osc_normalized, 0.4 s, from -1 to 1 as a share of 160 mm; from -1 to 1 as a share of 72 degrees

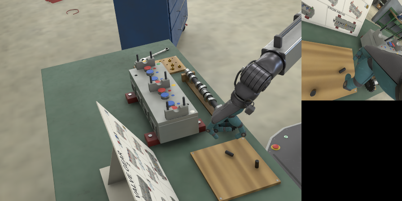R 726 328 52, -10 12 -99, 82 -55 -15, 30, tips 15 14 109, 15 81 110, 6 37 87, -8 31 78, -18 32 70. Base. Camera 1156 1193 850, -19 -82 -55, -95 29 -12

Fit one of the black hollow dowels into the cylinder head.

[0.000, -0.010, -0.054, 0.118, -0.033, 0.188, 0.74, 0.009, 0.038, -0.013, 0.008, -0.050, 0.003, 0.000, 0.000, 0.000, 0.000, 0.000, 0.000, 0.000, 0.000, 0.000, 0.000, 0.000, 0.000]
